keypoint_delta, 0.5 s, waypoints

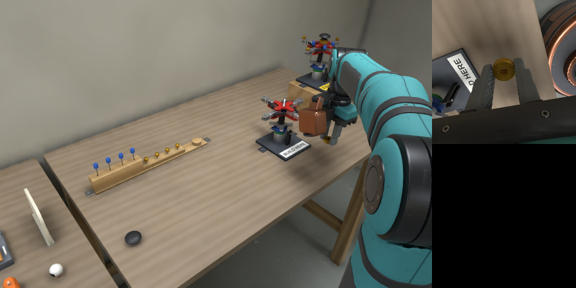R 339 563 816, 0 100 0, 51 0 -86, 26. Camera 1499, 1 59 81, 100 -2 0

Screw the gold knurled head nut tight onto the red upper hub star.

R469384524508500472493500527
